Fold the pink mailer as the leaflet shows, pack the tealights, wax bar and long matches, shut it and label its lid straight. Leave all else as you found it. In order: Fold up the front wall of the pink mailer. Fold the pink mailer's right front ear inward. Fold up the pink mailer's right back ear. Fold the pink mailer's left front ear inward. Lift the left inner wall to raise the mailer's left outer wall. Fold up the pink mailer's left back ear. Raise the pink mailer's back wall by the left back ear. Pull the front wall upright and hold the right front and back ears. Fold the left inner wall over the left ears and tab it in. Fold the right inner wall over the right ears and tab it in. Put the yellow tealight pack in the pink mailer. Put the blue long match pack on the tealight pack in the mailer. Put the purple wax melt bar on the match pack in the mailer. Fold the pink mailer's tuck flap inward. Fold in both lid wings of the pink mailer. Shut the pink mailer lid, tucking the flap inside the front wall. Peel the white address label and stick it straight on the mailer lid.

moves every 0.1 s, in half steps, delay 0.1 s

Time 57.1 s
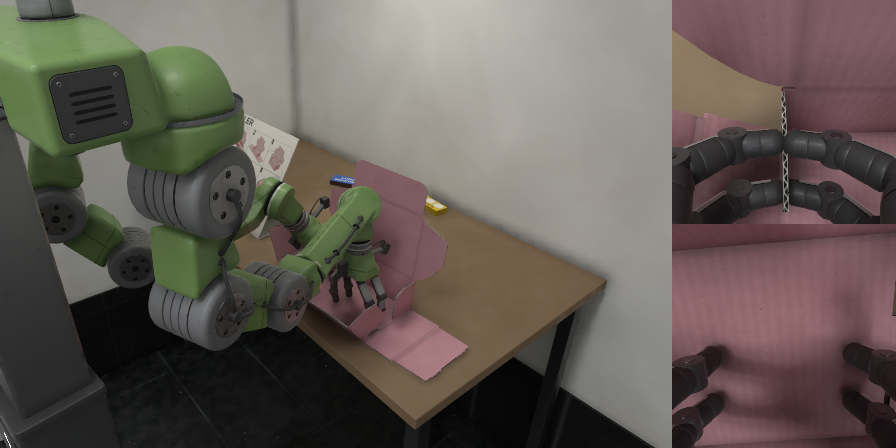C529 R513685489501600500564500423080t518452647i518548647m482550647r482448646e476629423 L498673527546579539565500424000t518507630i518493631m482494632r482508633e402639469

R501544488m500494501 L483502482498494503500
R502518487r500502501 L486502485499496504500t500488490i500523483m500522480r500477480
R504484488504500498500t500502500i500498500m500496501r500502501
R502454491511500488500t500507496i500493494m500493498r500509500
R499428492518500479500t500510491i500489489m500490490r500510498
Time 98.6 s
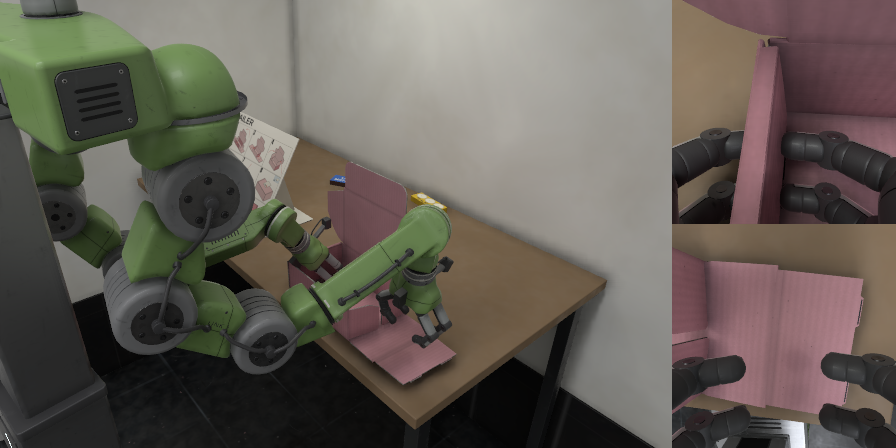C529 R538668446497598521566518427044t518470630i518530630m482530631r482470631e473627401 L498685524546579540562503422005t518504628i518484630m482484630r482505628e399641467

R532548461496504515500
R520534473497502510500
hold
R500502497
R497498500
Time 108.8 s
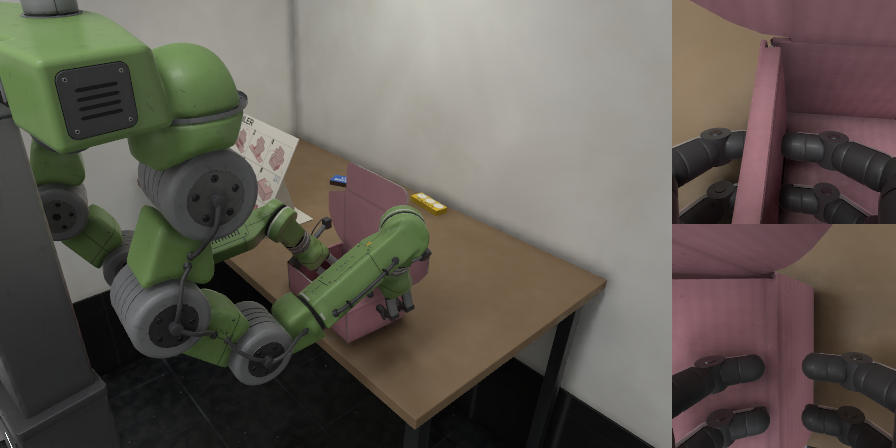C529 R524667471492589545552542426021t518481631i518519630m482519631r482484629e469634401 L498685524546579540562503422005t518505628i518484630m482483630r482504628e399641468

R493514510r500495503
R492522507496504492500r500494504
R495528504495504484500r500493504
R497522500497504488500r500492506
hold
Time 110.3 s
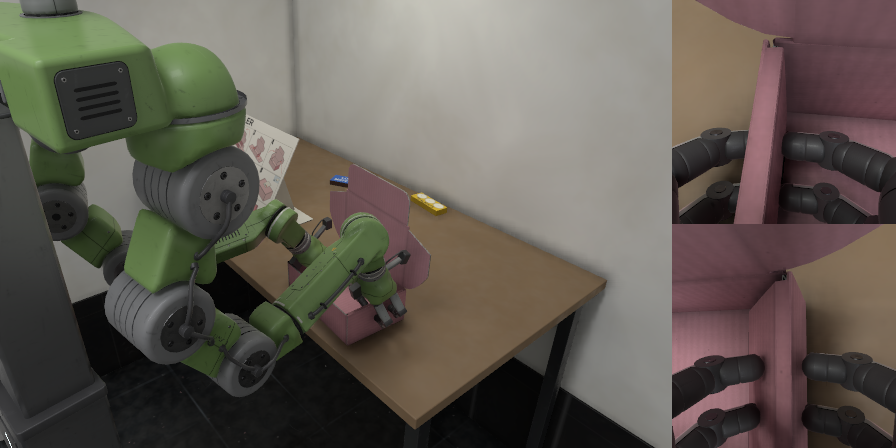C529 R525678475520592533557516419021t518481631i518519630m482519631r482477633e463637398 L498685524545579541562505422005t518505628i518484630m482483630r482504628e399641468

R513532510483500472500r500506498
R511524506486500479500t500502500i500497500m500497500r500504498
R507516500490500487500t500504500i500499500m500499500r500503499
R505512494493498492500t500502500i500499500r500502499
R506510492495498494500t500505497i500491496m500491496r500511496
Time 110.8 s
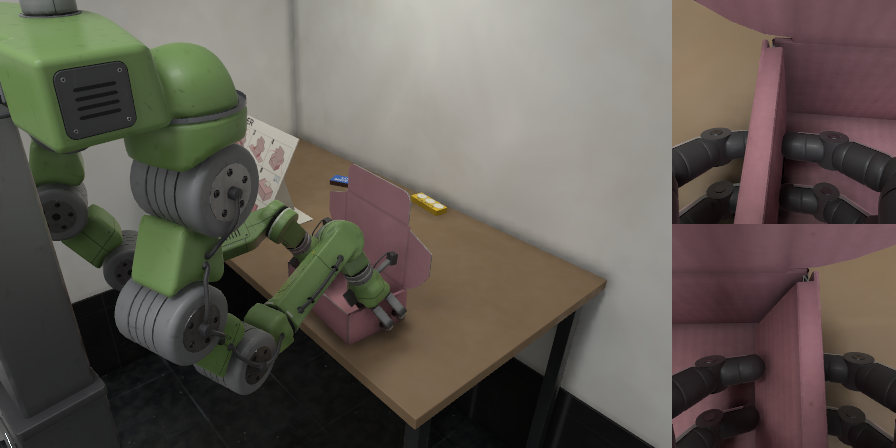C529 R528684478540589520557493418022t518482631i518520631m482519631r482476631e463638400 L498685524545579541563505422005t518505628i518484630m482483630r482504628e400641468

Rt500511493i500482490m500483490r500520490
R504510491497500498500t500515490i500476485m500477486r500527485
Rt500515491i500477486m500479487r500526486
R500504497t500511495i500482490m500484491r500519491
Rt500506497i500486493m500488494r500511496
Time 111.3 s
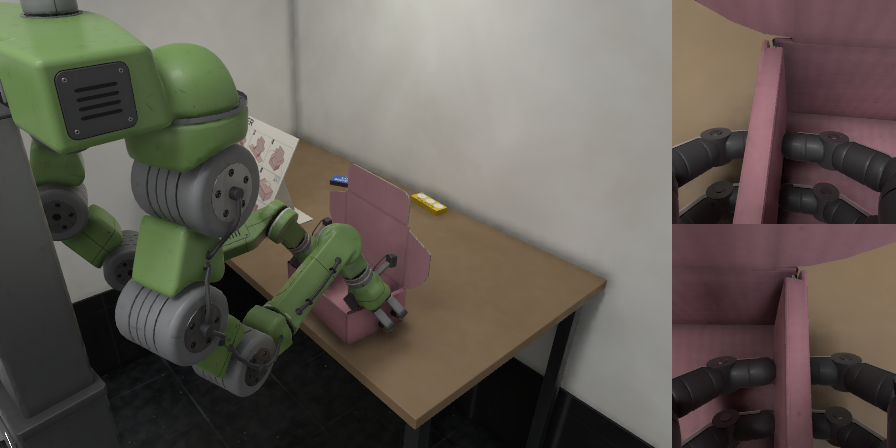C529 R529685476543589519557490419006t518489626i518512626m482510626r482488626e463639399 L498685524545579541562505422005t518505628i518484630m482483630r482504628e399641468

hold
Ri500485492
Rt500505497i500487493m500488494r500509496
R497500500504498491500t500504498i500489494m500491495r500507497
R497500500512498481500t501503498i500490495m500492496r500505498
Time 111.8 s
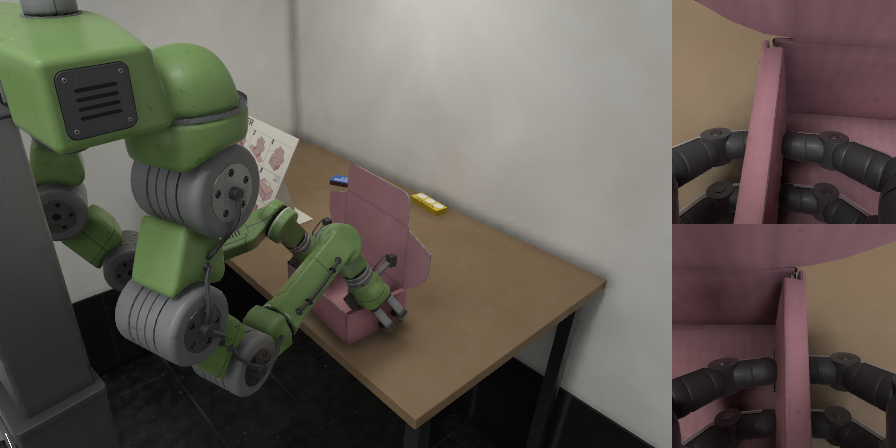C529 R529685476543588519557490418006t518490627i518512627m482510627r482488627e463639399 L498685524545579541562505422005t518505628i518484630m482483630r482504628e399641468

R496502499513496480500t501502499i500491495m500493497r500504499
R494508498512496481500i500492495m500495498r500503500
R497522498510498487500t500501499
R498536493507498490500i500493495r500505497
R498538493
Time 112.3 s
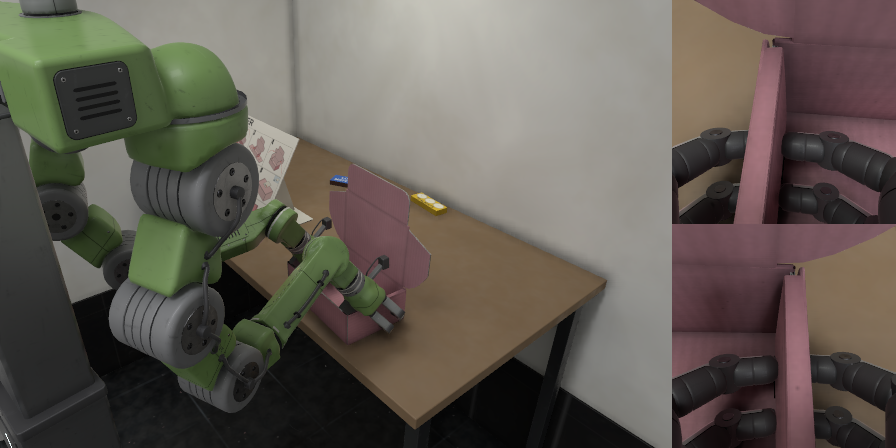C529 R530685477553580527557490418006t519490627i518512629m482510626r482488627e459640393 L498685524545579541562505422005t518505628i518484630m482483630r482504628e399640468

Rt500500499r500504497
R499536492
Ri500495497m500496499r500503499
Ri500498499m500498499r500501499 Li500519490m500524482r500483486
Ri500501500m500501500r500499500
Rt500499500i500501500m500501500r500498500
Rt500498500i500501500m500502500r500497500
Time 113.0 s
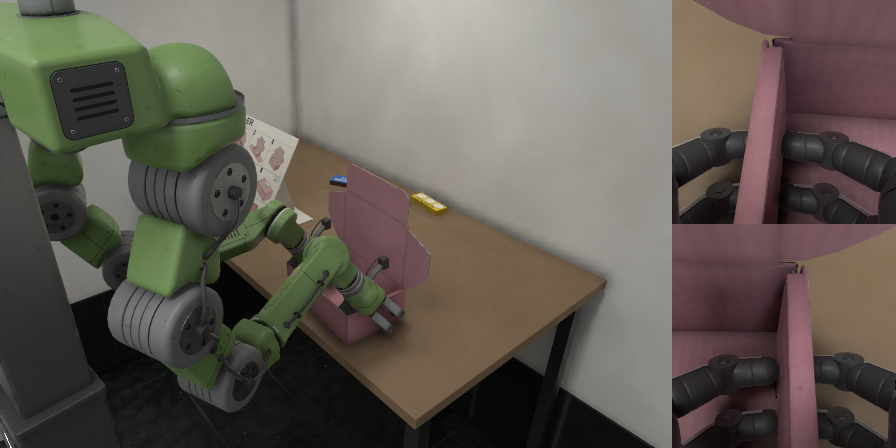C529 R529685477552581527557490419008t519490626i518514629m482512626r482488627e459640394 L497685524545579541563505422005t518505628i518484630m482483630r482504628e399641468

Rt500497501i500501500m500502500r500497500
Rt500496501i500502500m500502500
Rm500502500r500499500
hold
Ri500500499
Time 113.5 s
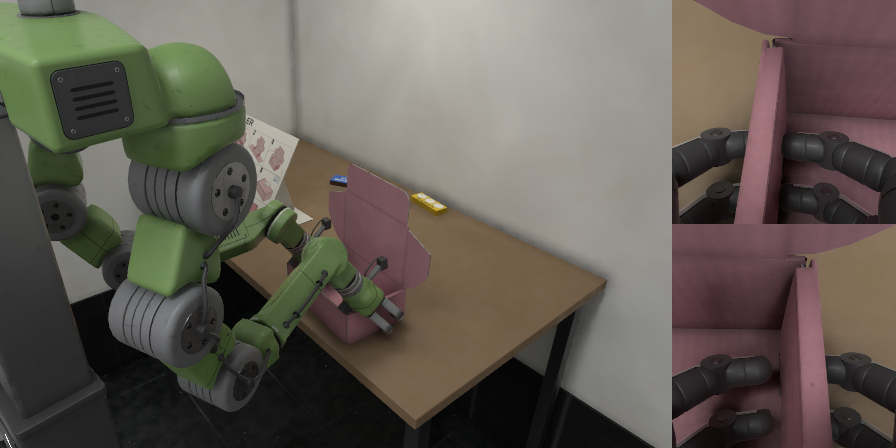C529 R529686477553581526556489418016t519486627i518518629m482516627r482485627e459641394 L498685524545579541563505422005t518505628i518484630m482483630r482504628e399641468

R504524488r500500501
R503514490m500499500
R502506491r500500502
R500504493
Ri500498499
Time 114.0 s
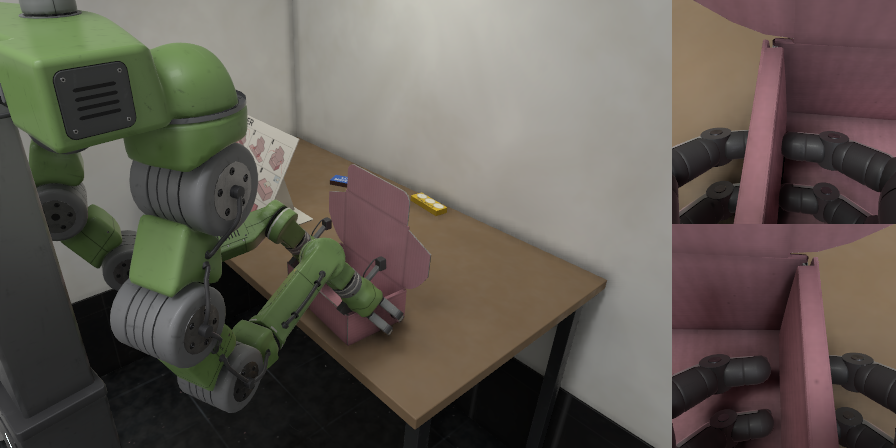C529 R529686477555580525556488418017t519485627i518519629m482516627r482485627e459641393 L498685524545579541563505422005t518505628i518484630m482483630r482504628e399641467

Rm500498499
Rr500500499
R500502493i500497499
R499478492
R496452489m500498499
R492440491i500497499m500498499
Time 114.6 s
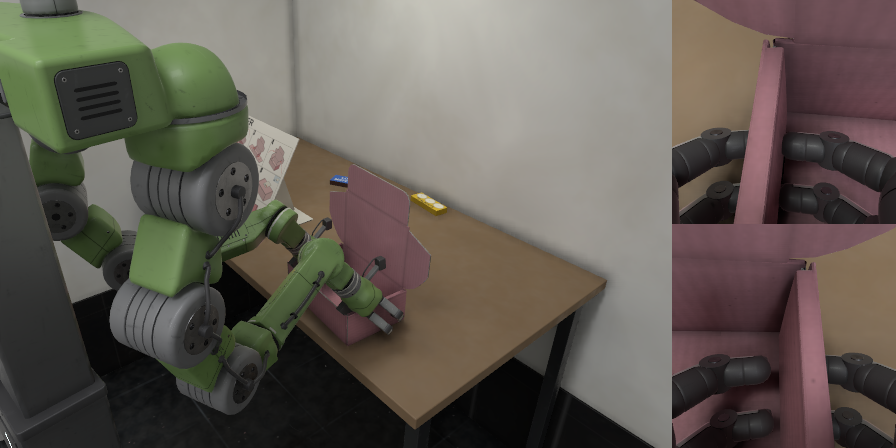C529 R529684476556579526556488418017t519485627i518518628m482516627r482486627e458640392 L498685524545579541562505422005t518505628i518484630m482483630r482504628e399641467

R490444493t500499501i500500501m500500501r500499501 L497504500
R490448493t500497502i500502502m500502503r500497503 L493496502497508500500
R489446494m500503503 L496490502498514499500
R486432492t500497502m500503503r500497503 L522488497498510499500
R490420487497496500500i500501501r500498501 L549494492
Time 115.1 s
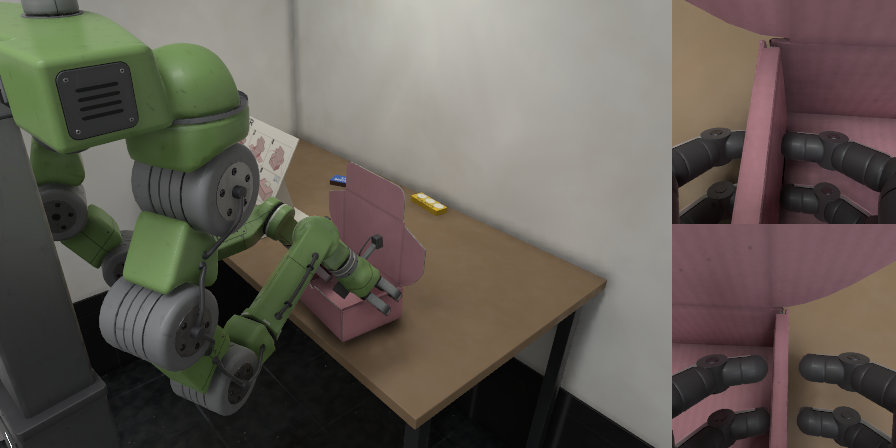C529 R526669474556578529557489419018t519483629i518517629m482516629r482483629e457638390 L498685524548580537558503419005t518505628i518484630m482484630r482504628e398641467

R520446483488480503500i500501501m500502501 L563496490500498500500
R557480481478462506500 L567498488500496500500
R576492482472454507500 L567498488498496499500
R577494481472452507500i500501500 L566498489
R574494481472452507500 L564498491498498499500
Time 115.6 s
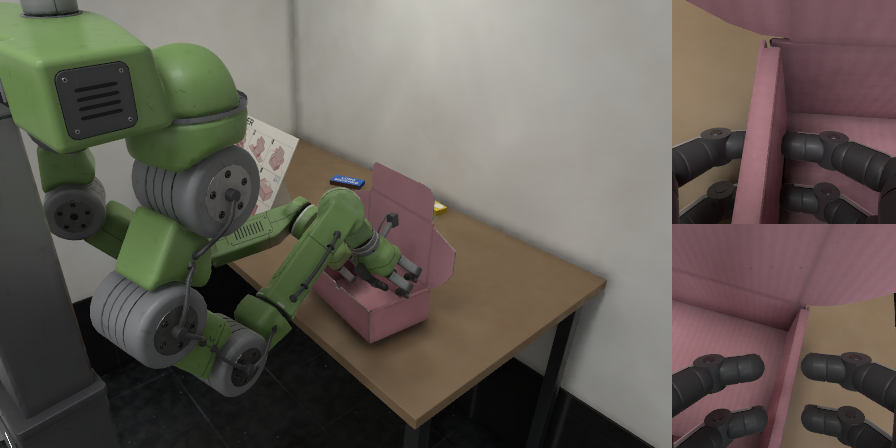C529 R535657470546584530575481437021t519481630i518518630m482518630r482481630e462633397 L514684522547580537559503419005t518505628i518484630m482484630r482504628e412638472

R569492482474454505500 L560498490
R551492486480466503500 L546498489501498498500
R533496490486476502500 L528496493501498498500
R523496492489482502500 L519496494
R522496494490484500500 L518496496
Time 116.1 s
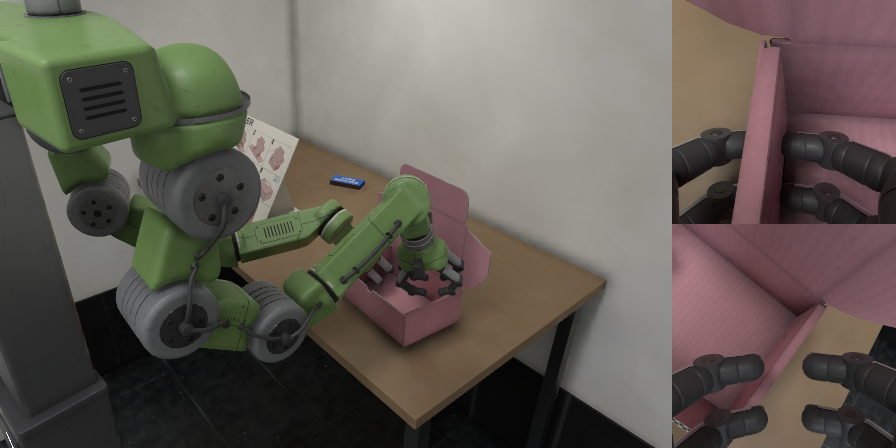C529 R551657466531592525593477472022t519481630i518519630m482519630r482481630e475627406 L529684520546580539560503420005t518505628i518484630m482484630r482504628e425634474

R526498495490484500500 L520498497498498499500
R521498496492486501500 L526498495
R508496496e498434496 L543498493e518494503
L557498491500498500500
Re500498500 L564496491500496500500e572450507
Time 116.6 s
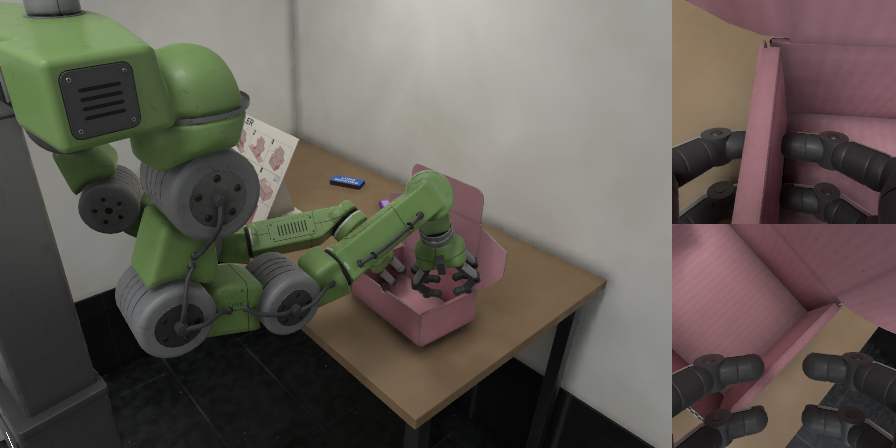C529 R557656465527594522596476486022t519481630i518519630m482519630r482481630e479614408 L537684519547580539561503421005t518505628i518484630m482484630r482504628e433631474

L557496491t500494497i500513494m500517489r500487491
L529500492t500499499i500504499m500505498r500497498
Lt500501500i500499500m500499500r500501500
L494496501498500499500t500502500m500499500r500501500
Lt500502500i500498500m500499500r500502500
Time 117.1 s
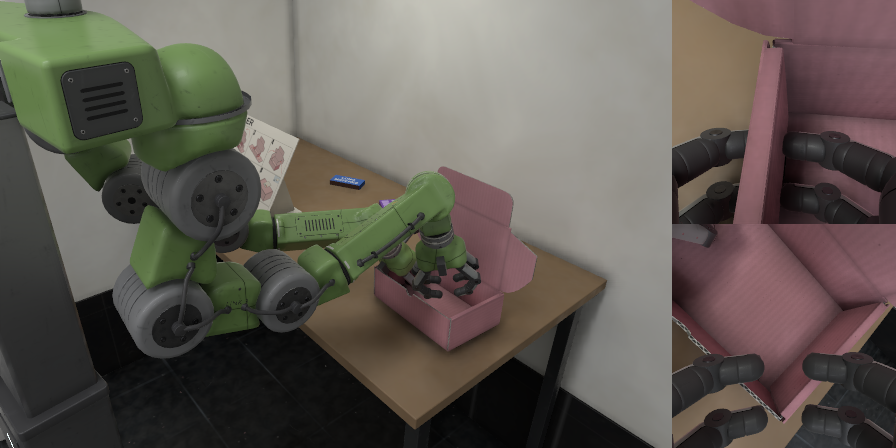C529 R557656465527594522596476486022t519481630i518519630m482519630r482481630e479614408 L549684517545580540563503422006t518506629i518484631m482483631r482505629e445623475

L497498500t500502500i500497500m500499499r500503500
Lt500510500i500493500m500494499r500510501
Lt500512501i500495500m500494499r500511501
Li500498500r500510502
Lt500504501i500502500m500500501
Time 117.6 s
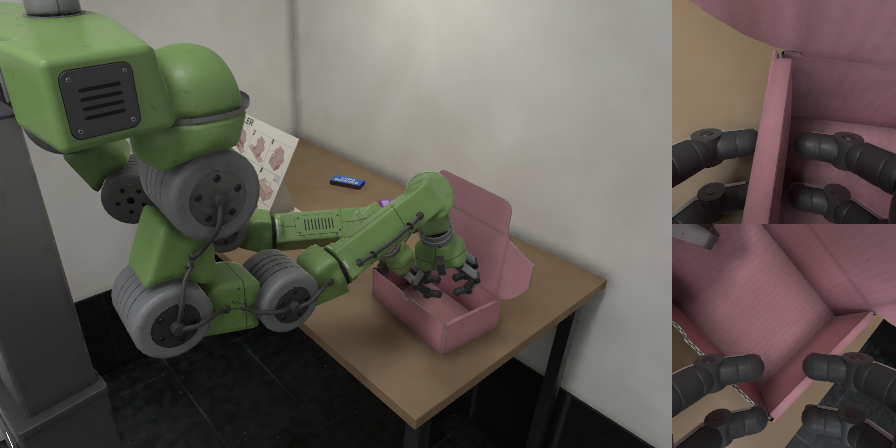C529 R557656465527594522596476486022t519481630i518519630m482519630r482481630e479614408 L548684517546580539563503422021t518515629i518478630m482477630r482513629e445623475

Li500504500m500503500r500503501
Li500503500m500505500
L496492499m500505500
L494470495
L490450493
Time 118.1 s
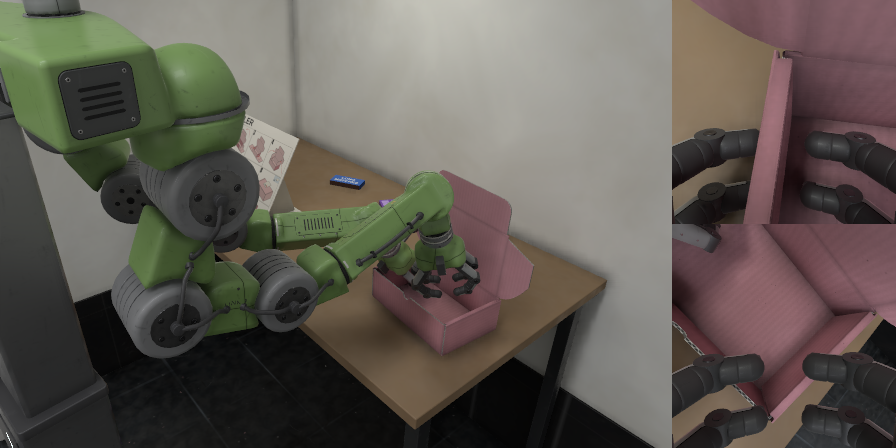C529 R557656465527594522596476486022t519481630i518519630m482519630r482481630e479614408 L548683517546580539563502422023t518519630i518481630m482479630r482518630e445623475

L488444493
L486446492
L486446489
L486442489
L482428487t500500501
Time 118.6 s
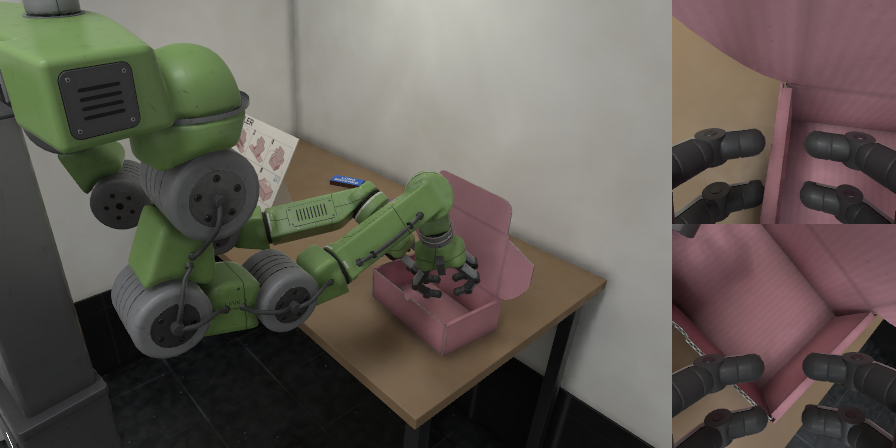C529 R557656465527594522596476486022t519481630i518519630m482519630r482481630e479614408 L545669515546580539563502422023t518519630i518481630m482481631r482518630e441623474

L481426486
L487454490
hold
hold
hold
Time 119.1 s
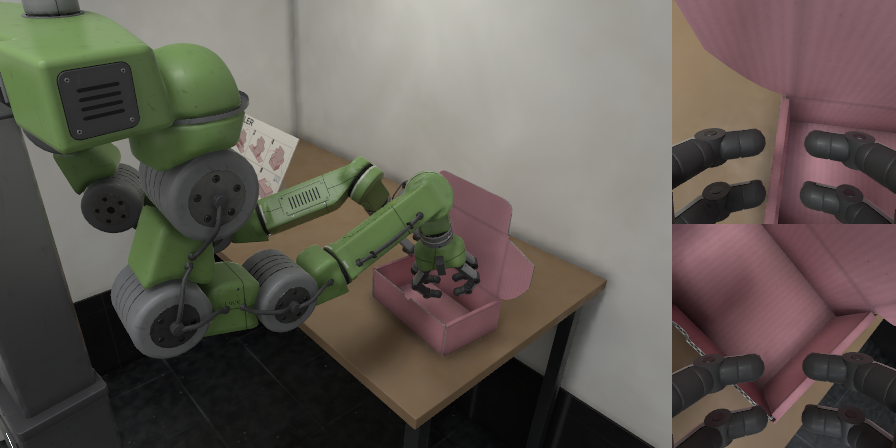C529 R557656465527594522596476486022t519481630i518519630m482519630r482481630e479614408 L542656512546580539562502422023t518519631i518481630m482481631r482518630e439622473

hold
L496498499
R496496499 L493496500
L493494500
L494496501
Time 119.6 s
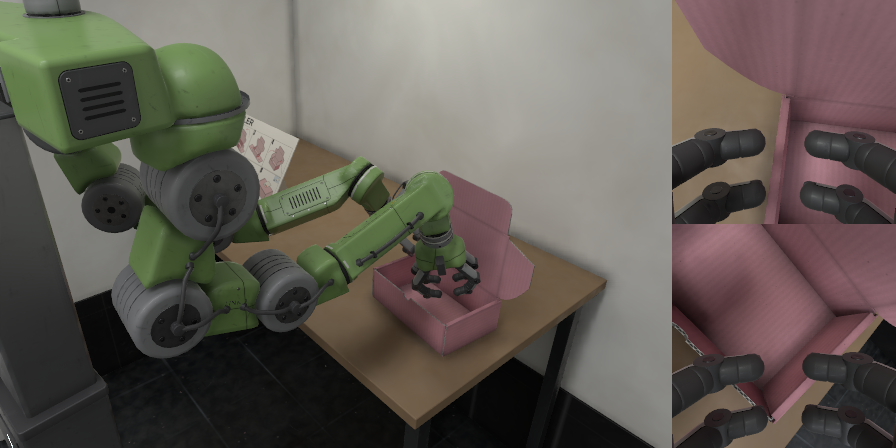C529 R557656465527594522596476486022t519481630i518519630m482519630r482481630e479614408 L542656512546580539563503422023t518519631i518481630m482481631r482518630e439622473

hold
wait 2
Lt500502503i500497503m500497503r500503503
Lt500515512i500485512m500485512r500516512
Lt500535517i500465517m500465517r500536517
Lt500547512i500455513m500455513r500546513
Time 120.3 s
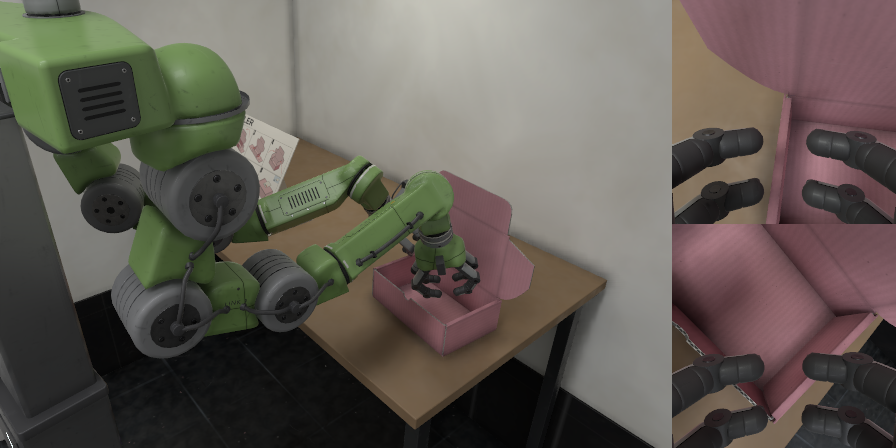C529 R557656465527594522596476486022t519481630i518519630m482519630r482481630e479614408 L542656512546580539563503422030t518523635i518477635m482477635r482523635e439622473

Lt500538504i500460505m500460505r500540505
Lt500522498i500476499m500476499r500524499
Lm500490498
hold
hold
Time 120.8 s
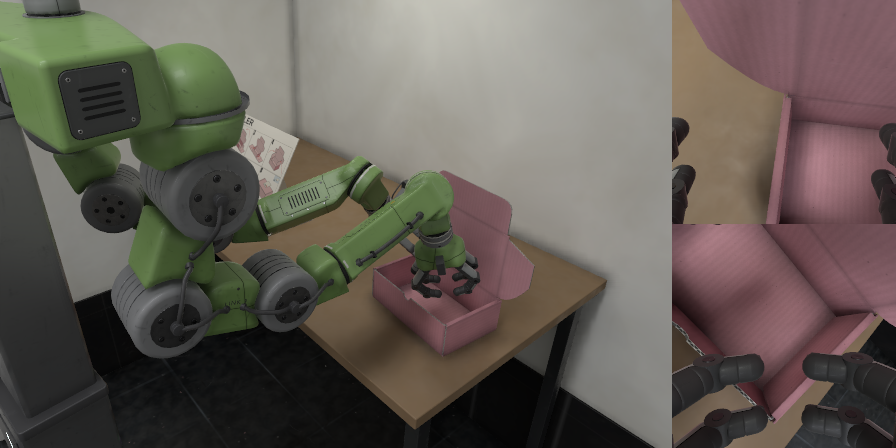C529 R557656465527594522596476486022t519481630i518519630m482519630r482481630e479614408 L542656512546580539563503422126t518573647i518427647m482427647r482573647e439622473

Rt500497503i500503503m500503503r500497503
Rt500488510i500515512m500516512r500485512
Rt500470517i500535518m500536518r500464518
Rt500452513i500545513m500546513r500454513
Ri500540505m500539505r500460505
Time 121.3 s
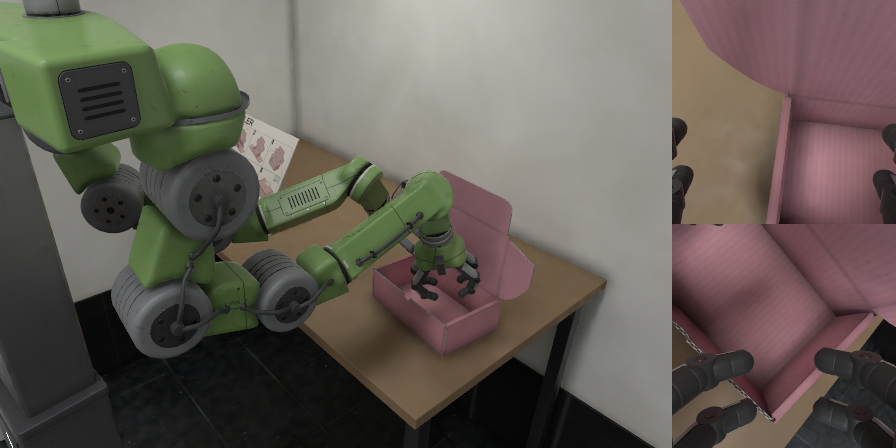C529 R557656465527594522596476486049t519469641i518534643m482534642r482467642e479614408 L542656512546580539563503422126t518574646i518426647m482426647r482574647e439622473

Rt499475500i500524499m500523499r500476499
Rt499490499i500510498m500510498r500490498
hold
Rt500500499 Lt500499501r500499500
Rt500511500i500495500m500494500r500506500 L477498508497486498500t500493501i500506500m500506500r500494500
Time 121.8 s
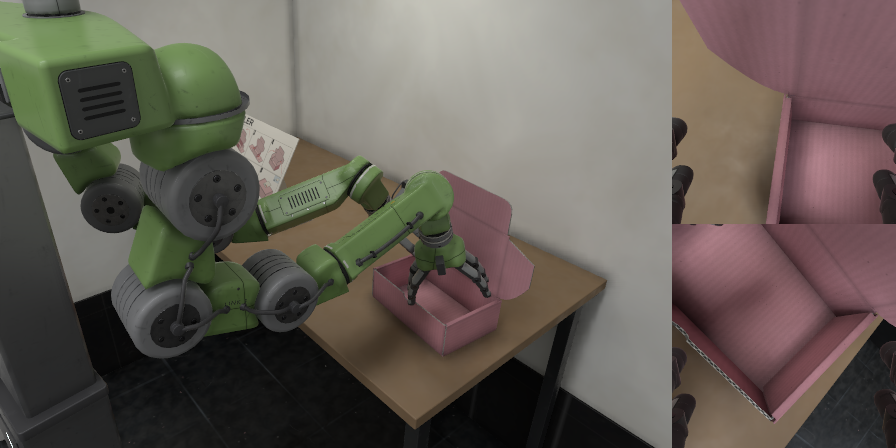C529 R557656465527594522596476486126t518426647i518573647m482574647r482426647e479614408 L542656512546580539563503422126t518574646i518426647m482426647r482574647e439622473

Rt500512500i500489500m500489500r500511500 L444498521489466494500t500487500i500511500m500512500r500488500
R496498499t500511500i500489500m500488500r500512500 L424498531483454492500i500511500m500511500
Rt500507499i500490499m500489499r500511499 L419498531482452494500t500492499i500510499m500510499r500490499
Rt500505499i500490499m500489499r500511499 L419498531482450494500t500495499i500510499m500510499r500490499
Rt500504500i500489500m500489500r500511500 L420498533482450494500t500495500i500511500m500511500r500489500
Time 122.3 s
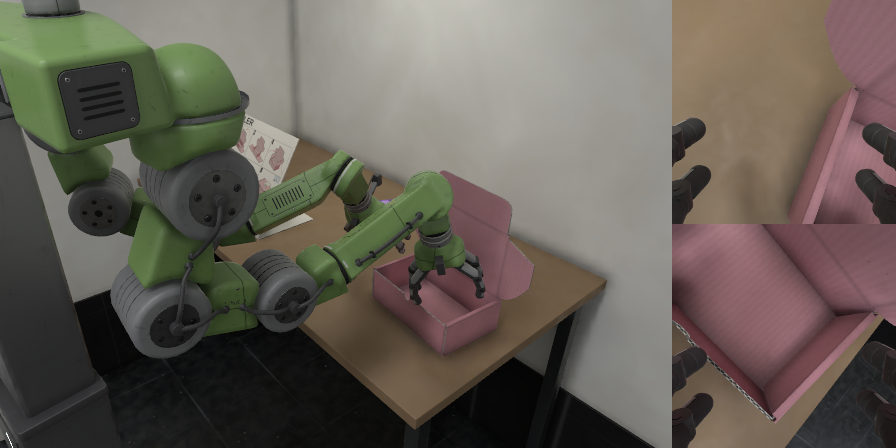C529 R557656465527594522596476486102t518441647i518560647m482559647r482441647e479614407 L525656519536583543585490448103t518560647i518441647m482441647r482559647e432626473

Rt500505500i500488500m500488500r500512500 L422498534482450494500t500495500i500512500m500512500r500488500
Rt500507500i500488500m500487500r500513500 L420498533482450494500t500493500i500512500m500513500r500488500
Rt500508500i500488500m500488500r500512500 L419498534484450495500t500492500i500511500m500511500r500489500
Rt500508500i500488500m500488500r500512500 L419498534484450495500t500492500i500505500m500505500r500495500
Rt500508500i500488500m500488500r500512500 L420498533482450494500t500492500i500504500m500503500r500496500
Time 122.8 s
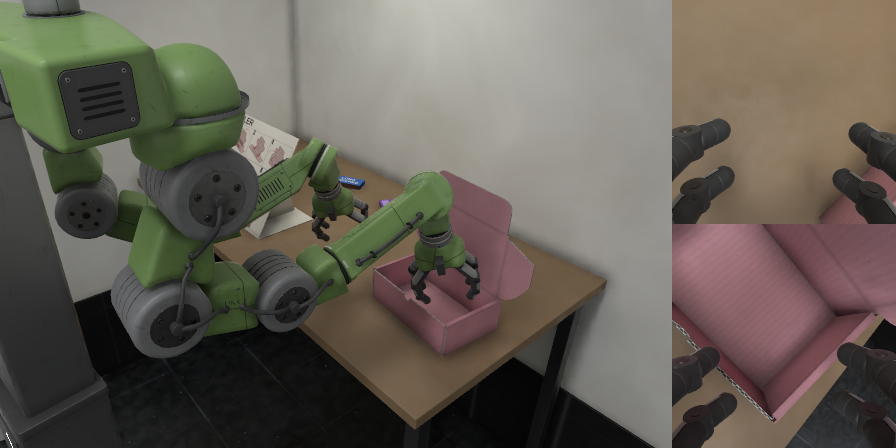C529 R557656465527594522596476486076t518451647i518542647m482541646r482459646e479614407 L504656528521588542598479494077t518550646i518457647m482458647r482543647e423628475

Rt500509500i500488500m500488500r500512500 L419498531482450494500t500492500
Rt500509500i500488500m500488500r500512500 L419498534482450494500t500500501i500507499m500507499r500493499
Rt500511500i500488500m500488500r500512500 L419498534482450494500t501500500i500501500m500501500r500499500
Rt500512500i500493500m500495500r500505500 L419498534482450494500t500499500i500501500m500501500r500499500
Rt500512500i500495500m500495500r500505500 L420498533482450494500t500493499i500504500m500504500r500496500
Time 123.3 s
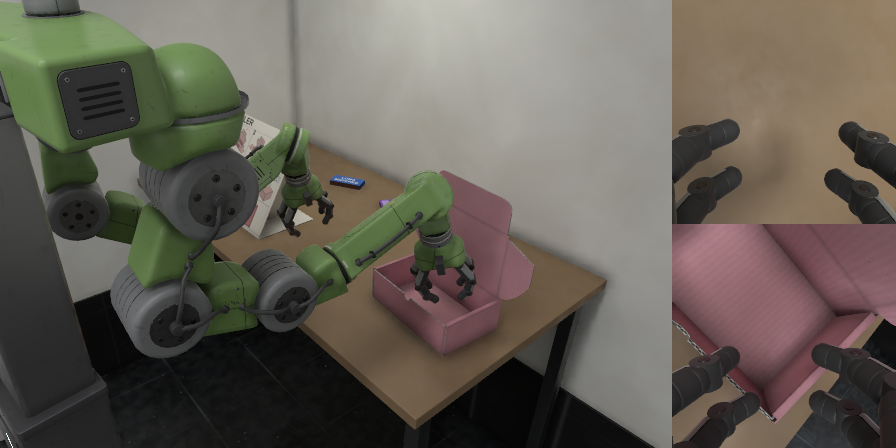C529 R557656465527594522596476486044t518465647i518525647m482524647r482476647e479614407 L482656537510594534587475542066t519544647i518462646m482462646r482538646e416628478

Rt500512500i500496500m500497500r500503500 L420498533482450494500t500498500i500499500m500499500r500502500
Rt500502499i500495499m500495499r500505499 L419500534481450496500t500498500r500502500
Rt500504498i500489497m500490497r500510497 L419498534484450495500
Rt500503500i500499500m500499500r500501500 L419498534484450495500
Rt500504500i500497500m500498500r500502500 L420498533482452494500
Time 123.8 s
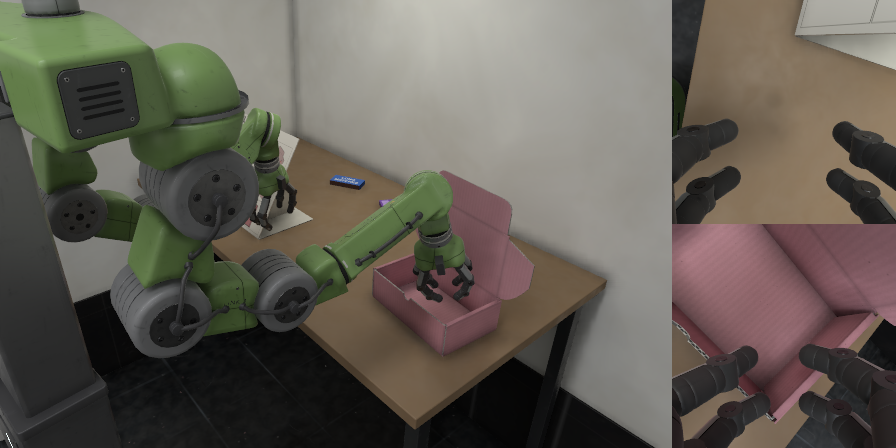C529 R557656465527594522596476486024t518476645i518516645m482516645r482484645e479614407 L460656545503598521556481581063t519540647i518461646m482461646r482539646e409627483

Rt500499502i500505502m500505502r500496502 L420498533482452494500
Rt500499500i500502500m500502500r500498500 L440500523488464496500
Rt500501501i500503501m500503501r500497501 L474498508
Rt500502500
Rt500502500i500501500 L501498498
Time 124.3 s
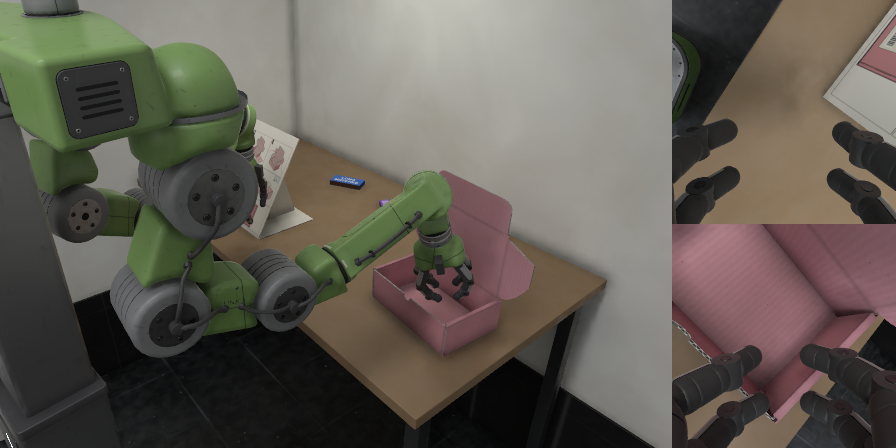C529 R557656465527594522596476486025t518479647i518519647m482519646r482481646e479614407 L446656551503599510529489595063t519540647i518461646m482461646r482540646e405625486

hold
L498500499500500500500
L498498499
R498488499 L498488499
R498474499e502470501 L498474499e498460496
R498460499e500452500 L498460499e498444496
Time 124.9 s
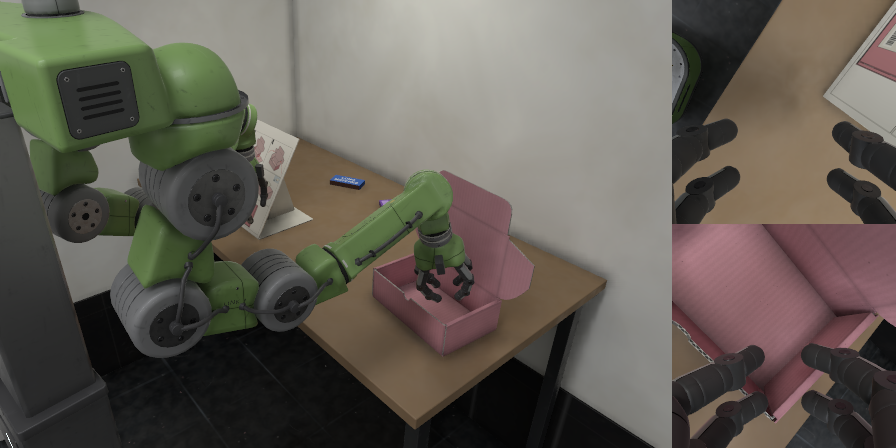C529 R557655465527594522596476486024t518480647i518520646m482520647r482480647e479614408 L446655551502599511529489595063t519540647i518461646m482461646r482540646e405625487

R498448499e502448501 L498448499e500444500
R497444498e503450502 L498444499e503446502
R498444499e503450502 L498444499e503448502
R498452499e502454501 L498450499e502454501
R498458499e502458501 L498458499e502458501
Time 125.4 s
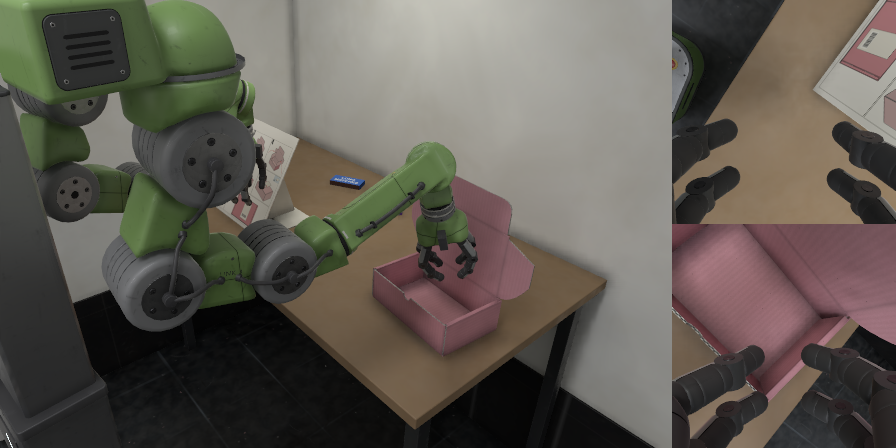C529 R557641465527594522596476486024t518480647i518520646m482520647r482480647e479600408 L446641551502599511529489595063t519540647i518461646m482461646r482540646e405609486

R498458499e502458501 L500458497e502458501
R498458499e502458501 L500458497e502460501
R500466497e502462501 L498468499e500464500
R500482497e500474500 L498482499e500478500
R498494499e502488501
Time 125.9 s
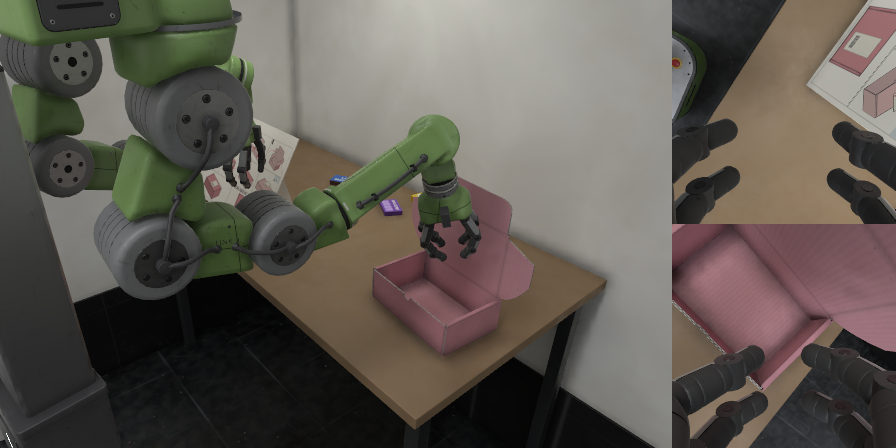C529 R557631465527594522596476486024t518480647i518520646m482520647r482480647e479589408 L446631551503599511529489595063t519540647i518461646m482461646r482540646e405598486

Re502498501
hold
hold
hold
B502502497
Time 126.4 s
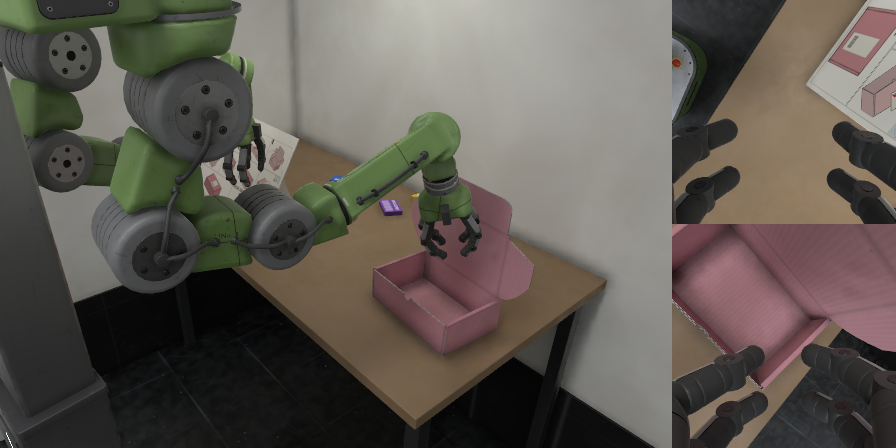C529 R557630465527594522596476486024t518480647i518520646m482520647r482480647e479588407 L446630551502599510529489595063t519540647i518461646m482461646r482540646e404598486

B507506488
B515512476
B522518464
L500504507 B529524454
B535528444
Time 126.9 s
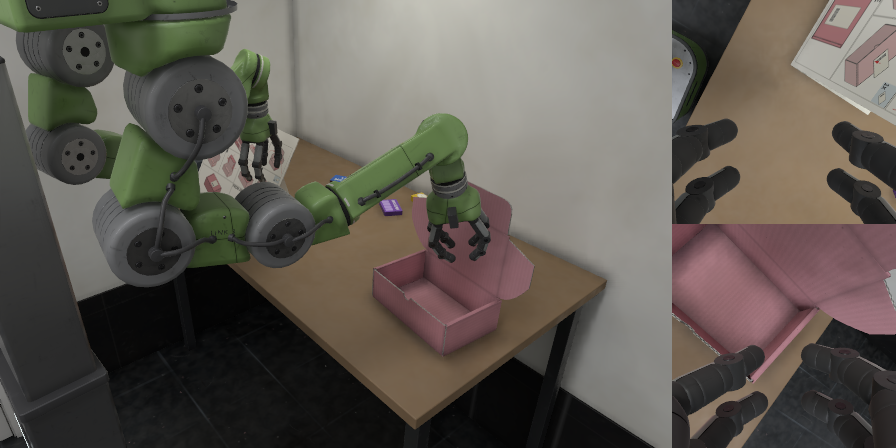C529 R561630461529594520594476477024t518480647i518520646m482520647r482480647e479588410 L459629556503599511537489592063t519540647i518461646m482461646r482540646e410598494

B541532436
B545534430
B547536427
B548537424
B548537423
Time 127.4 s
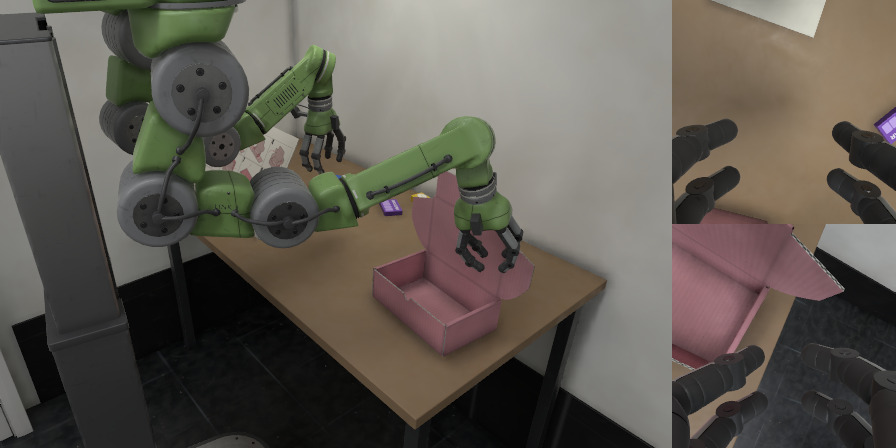C529 R574630451533594512586476454024t518480647i518520646m482520647r482480647e481588422 L499630570506599509559489580063t519540647i518461646m482461646r482540646e435598519

B548536425
B546535429
B542532434
B537529440
B532525449
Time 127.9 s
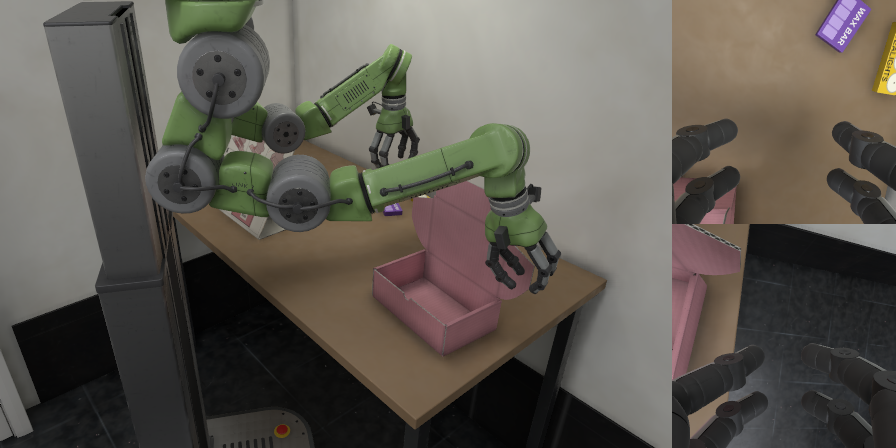C529 R584630437535594502570476433024t518480647i518520646m482520647r482480647e486588433 L544630571508599507579490561063t519540647i518461646m482461646r482540646e469597540

B526521459
B518515470
B511509481
hold
hold
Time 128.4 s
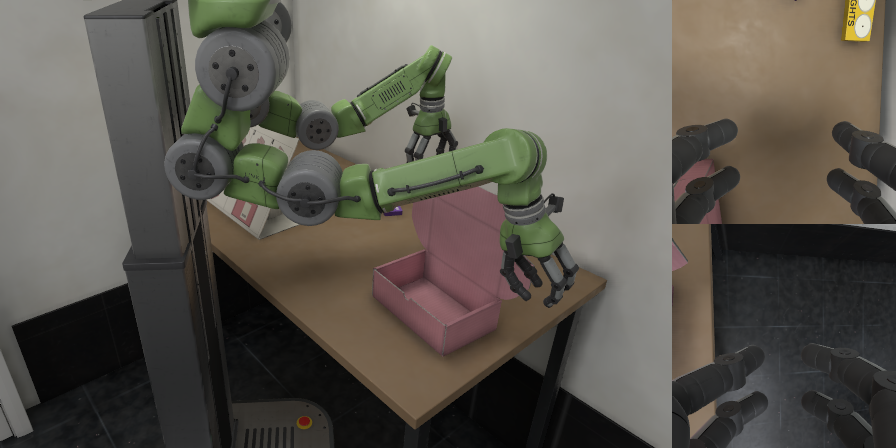C529 R587630429535594498561476425024t518480647i518520646m482520647r482480647e490588438 L564630567509599506586490551063t519540647i518461646m482461646r482540646e487597546

hold
hold
hold
hold
hold
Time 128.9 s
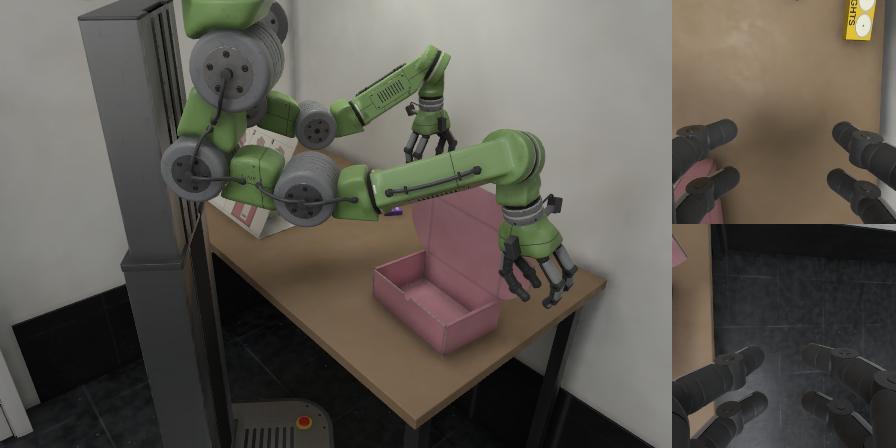C529 R587630428535594498561476425024t518480647i518520646m482520647r482480647e490588438 L563630566509599506585489551063t519540647i518461646m482461646r482540646e488597546

hold
hold
R494502503 L496502504
R494528525e497526506 L503522532e502500502
R492556547 L510546563
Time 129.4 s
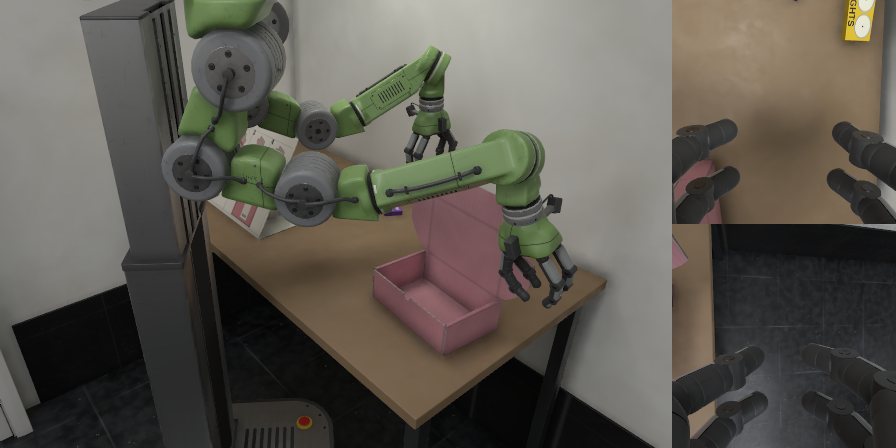C529 R587631429535594498561476425024t518480647i518520646m482520647r482480647e490588438 L563631568509599506585489551063t519540647i518461646m482461646r482540646e488598546

R489568559 L513556577498500502500
R487570561 L513556581
R487570559 L513558581500500500500
R487564553 L511556577
R491538533 L511554577500500500500
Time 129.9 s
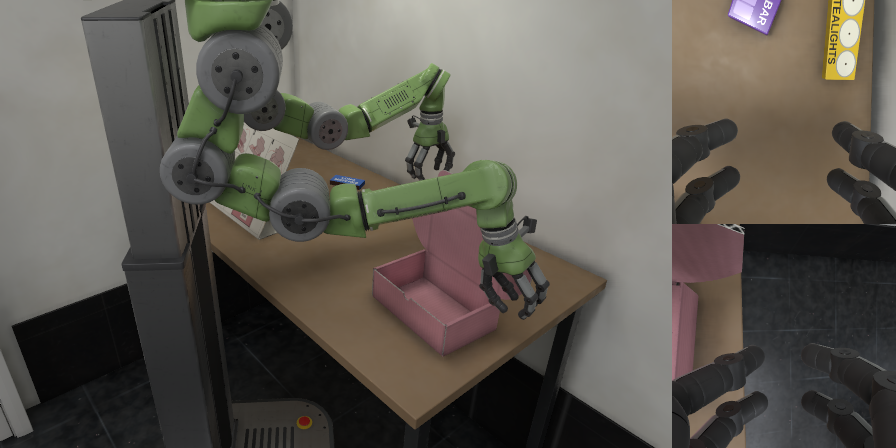C529 R584650445534594498561476425024t518480647i518520646m482520647r482480647e486597442 L567647589507600505586492551063t519540647i518461646m482461646r482540646e493601554

R495512510 L511554577
L511556577
L511556579502500500500
L511556579
L511550573500500500500
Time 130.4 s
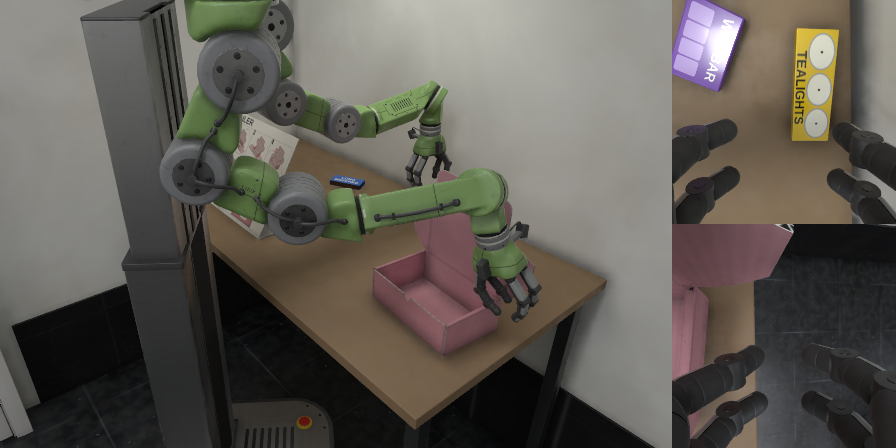C529 R584653448535594498561476425024t518480647i518520646m482520647r482480647e485598443 L570662610505600504586493551063t519540647i518461646m482461646r482540646e501601565

L506530544
L501508514
hold
hold
hold
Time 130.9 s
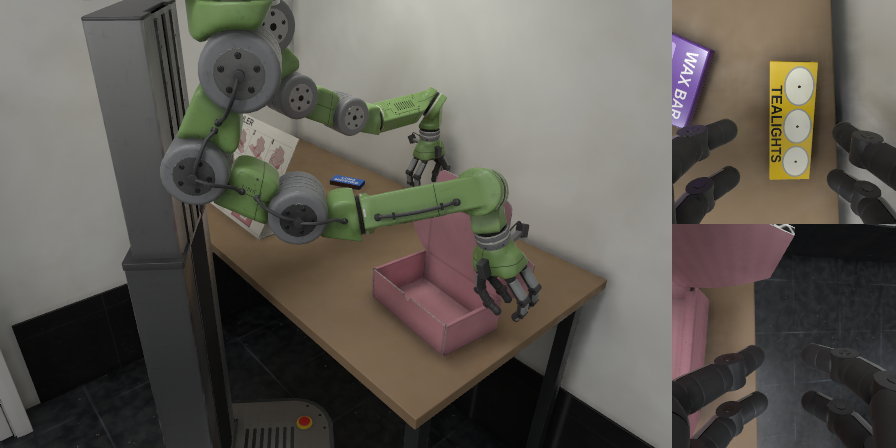C529 R584653448535594498561476425024t518480647i518520646m482520647r482480647e485598443 L572668618505600504586493551063t519540647i518461646m482461646r482540646e505598571

hold
R500500498 L500500498
R500500496
L498498496
L498496496
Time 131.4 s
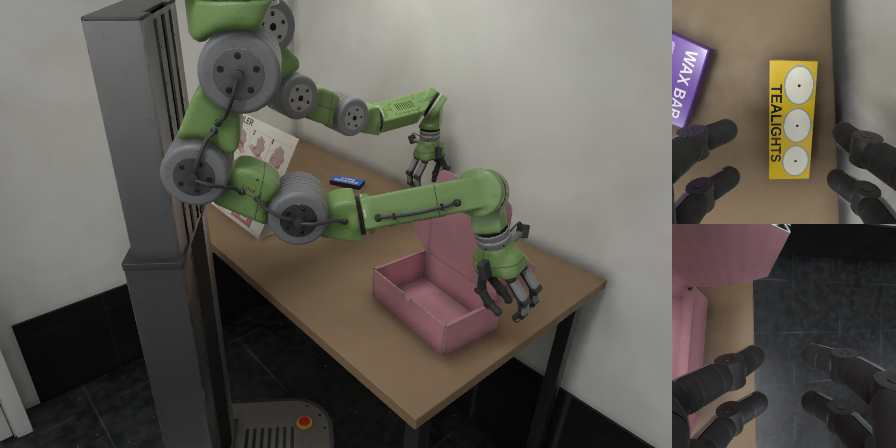C529 R584653448535594498561476425024t518480647i518520646m482520647r482480647e485598443 L572668618505600504586493551063t519540647i518461646m482461646r482540646e505598571

hold
hold
L500526502498500502500
L503552506496500504500
L505560506
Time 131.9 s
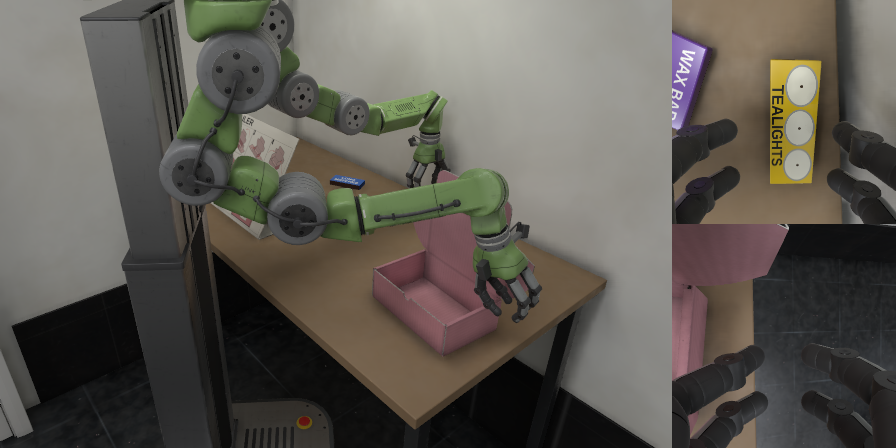C529 R584653447535594498561476425024t518480647i518520646m482520647r482480647e485598443 L572672618504600503586495551063t519540647i518461646m482461646r482540646e506598572

L502558504t500497500i500503500m500503500r500497500
L498544500500500500500t500495500i500505500m500505500r500495500
L498526498t500495500
L500510498t500495500i500505500m500505500r500495500
L502500500t500495500i500505500m500505500r500495500
